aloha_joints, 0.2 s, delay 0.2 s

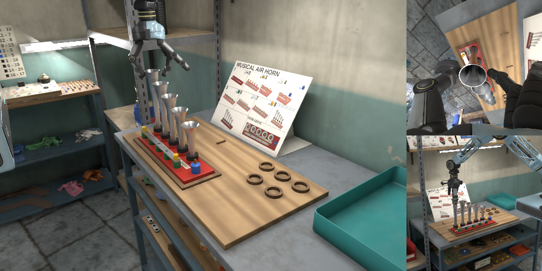R joints -55 42 -26 94 23 50 44, 635 425 288, -1 0 -100, 91 -42 0, 58, tips 0 -42 176, 30 123 159, 0 40 178, -30 125 157. Torso joints 709. Base. Camera 210 -593 523, 48 77 -42, 84 -54 -4
[-0.952, 0.735, -0.457, 1.634, 0.398, 0.874, 0.766, 0.38, 0.000, -0.042, 0.176, 0.030, 0.123, 0.159, 0.000, 0.040, 0.178, -0.030, 0.125, 0.157, 0.709, 0.000, 0.000, 0.000]

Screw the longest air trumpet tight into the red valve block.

[-0.823, 0.704, -0.262, 1.629, 0.222, 0.848, 0.127, 0.39, 0.000, -0.042, 0.176, 0.030, 0.125, 0.157, 0.000, 0.040, 0.178, -0.030, 0.124, 0.158, 0.709, 0.000, 0.000, 0.000]
